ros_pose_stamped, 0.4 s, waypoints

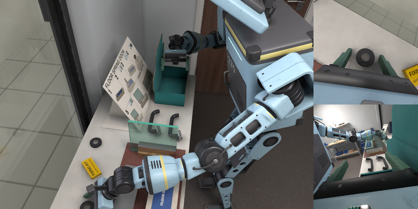R 331 -172 197, 18 98 -7, 98 -19 -6, 110. L 737 416 16, 72 6 -69, 8 -100 0, 80. Base. Camera 526 892 972, -7 -72 -69, -100 10 0
right_pose: {position: {x: 0.3308, y: -0.1722, z: 0.1974}, orientation: {x: -0.576, y: -0.451, z: -0.512, w: 0.451}}
right_gripper: {position: 0.1100}
left_pose: {position: {x: 0.7369, y: 0.4165, z: 0.0156}, orientation: {x: -0.920, y: -0.036, z: -0.391, w: 0.017}}
left_gripper: {position: 0.0800}
base: {forward: 0.0000, left: 0.0000, turn_left: 0.000}

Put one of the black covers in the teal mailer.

right_pose: {position: {x: 0.3316, y: -0.1718, z: 0.1967}, orientation: {x: -0.576, y: -0.451, z: -0.511, w: 0.452}}
left_pose: {position: {x: 0.7371, y: 0.4163, z: 0.0155}, orientation: {x: -0.919, y: -0.038, z: -0.391, w: 0.021}}
left_gripper: {position: 0.0429}
base: {forward: 0.0001, left: 0.0000, turn_left: 0.000}
